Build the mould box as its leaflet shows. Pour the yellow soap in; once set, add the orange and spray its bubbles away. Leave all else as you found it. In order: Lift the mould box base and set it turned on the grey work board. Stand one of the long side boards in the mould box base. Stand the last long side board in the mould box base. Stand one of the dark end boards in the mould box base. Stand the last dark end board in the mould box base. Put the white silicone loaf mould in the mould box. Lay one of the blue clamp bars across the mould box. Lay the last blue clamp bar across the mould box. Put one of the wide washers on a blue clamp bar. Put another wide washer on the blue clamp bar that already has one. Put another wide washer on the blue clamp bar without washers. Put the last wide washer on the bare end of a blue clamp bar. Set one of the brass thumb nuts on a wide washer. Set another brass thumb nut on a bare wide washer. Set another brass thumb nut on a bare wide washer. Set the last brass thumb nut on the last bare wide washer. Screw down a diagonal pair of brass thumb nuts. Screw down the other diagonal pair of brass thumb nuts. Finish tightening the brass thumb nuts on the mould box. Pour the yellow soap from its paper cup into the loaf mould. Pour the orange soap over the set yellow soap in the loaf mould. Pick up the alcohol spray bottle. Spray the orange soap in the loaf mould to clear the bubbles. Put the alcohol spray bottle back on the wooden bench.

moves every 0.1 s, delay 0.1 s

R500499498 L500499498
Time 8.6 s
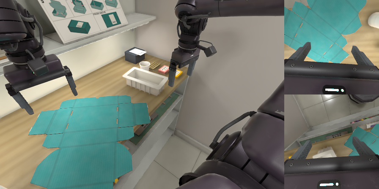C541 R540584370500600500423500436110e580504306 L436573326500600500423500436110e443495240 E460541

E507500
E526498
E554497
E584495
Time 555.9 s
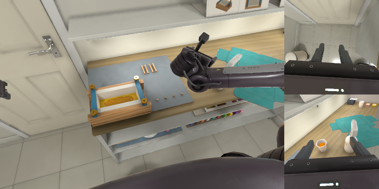C554 R569599379563534570575500433096e607555304 L374603322465587534592526528039e372535230 E484554

hold
hold
hold
hold
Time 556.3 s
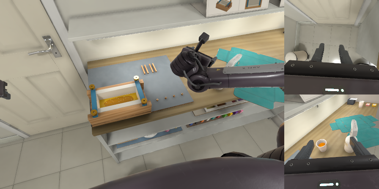C554 R569599379563534570575500433096e607555304 L374603322465587534592526528039e372535230 E484554

hold
hold
hold
hold
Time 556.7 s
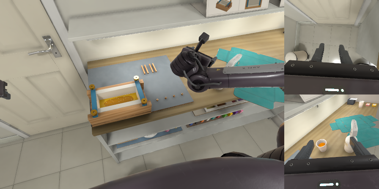C554 R569599379563534570575500433096e607555304 L374603322465587534592526528039e372535230 E484554

hold
hold
hold
hold
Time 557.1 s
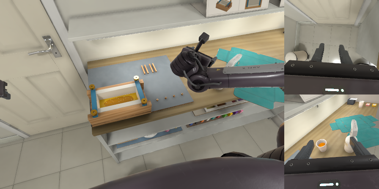C554 R569599379563534570575500433096e607555304 L374603322465587534592526528039e372535230 E484554

hold
hold
hold
hold
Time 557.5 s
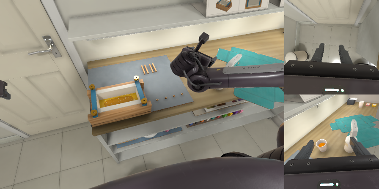C554 R569599379563534570575500433096e607555304 L374603322465587534592526528039e372535230 E484554

hold
hold
hold
hold
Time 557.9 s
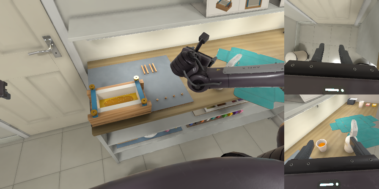C554 R569599379563534570575500433096e607555304 L374603322465587534592526528039e372535230 E484554

hold
hold
hold
hold
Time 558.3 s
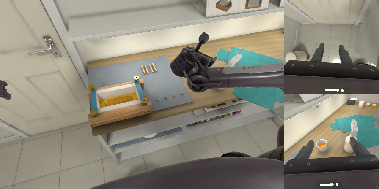C554 R569599379563534570575500433096e607555304 L374603322465587534592526528039e372535230 E484554

hold
hold
hold
hold
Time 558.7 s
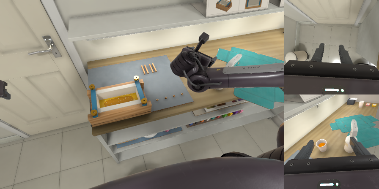C554 R569599379563534570575500433096e607555304 L374603322465587534592526528039e372535230 E484554

hold
hold
hold
hold
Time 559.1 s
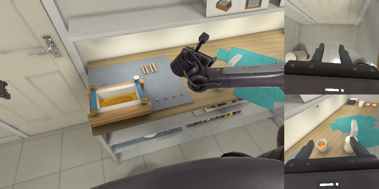C554 R569599379563534570575500433096e607555304 L374603322465587534592526528039e372535230 E484554

hold
hold
hold
hold
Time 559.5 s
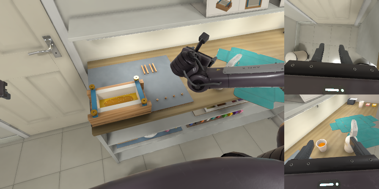C554 R569599379563534570575500433096e607555304 L374603322465587534592526528039e372535230 E484554

hold
hold
hold
hold
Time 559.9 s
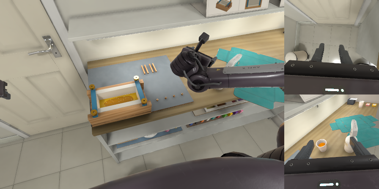C554 R569599379563534570575500433096e607555304 L374603322465587534592526528039e372535230 E484554

hold
hold
hold
hold
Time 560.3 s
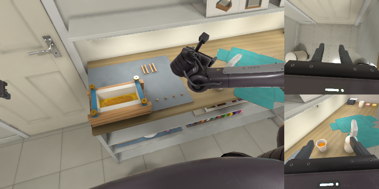C554 R569599379563534570575500433096e607555304 L374603322465587534592526528039e372535230 E484554

hold
hold
hold
hold
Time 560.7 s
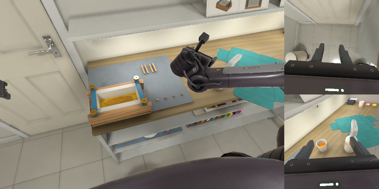C554 R569599379563534570575500433096e607555304 L374603322465587534592526528039e372535230 E484554

hold
hold
hold
hold
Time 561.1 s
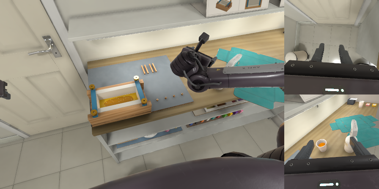C554 R569599379563534570575500433096e607555304 L374603322465587534592526528039e372535230 E484554

hold
hold
hold
hold
